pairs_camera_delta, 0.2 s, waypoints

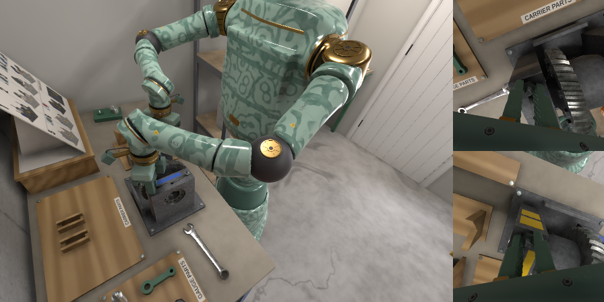R -223 -37 767, -11 72 68, 93 32 -20, 16. L -216 103 619, -11 72 68, -3 -69 72, 16. Base. Camera 1501, 11 -72 -68

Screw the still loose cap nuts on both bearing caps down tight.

R: position x=+0 y=+0 z=+0 rotation rx=-0.1 ry=+0.7 rz=+0.6 grip=+11 | L: position x=+1 y=+0 z=+0 rotation rx=-0.1 ry=+0.7 rz=+0.6 grip=+11
